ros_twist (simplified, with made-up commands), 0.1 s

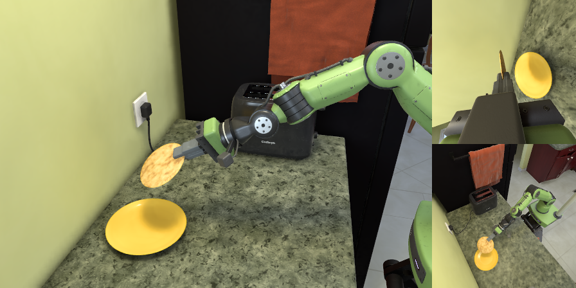R 691 49 192, 89 12 -45, -38 -36 -85, 3. Camera 382 752 678, 25 -82 -52, -96 -28 -3

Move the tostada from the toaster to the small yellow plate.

twist: {linear: {x: 0.068, y: 0.128, z: -0.219}, angular: {x: 0.60, y: -0.09, z: -0.37}}
gripper: {position: 0.004}
